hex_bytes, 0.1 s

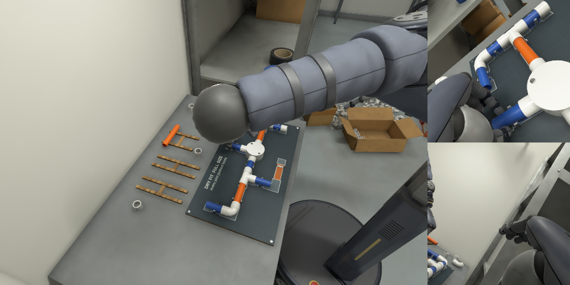R 465 549 736, -86 50 11, -50 -86 6, 96, tips 15 -12 123, 21 106 124, 4 106 125, -13 107 122, -28 104 102. L 57 672 614, 0 100 0, -35 0 -93, 7, tips 14 -31 124, 15 -62 126, 7 -45 63, -10 -43 56, -22 -41 51. Camera 700, -1 73 68, 100 1 0

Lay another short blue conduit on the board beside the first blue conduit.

800800800800800800000800800800800800800800800800800800800800800800800800800800800800E447FD8148017F97EC802800800800800800800800800800
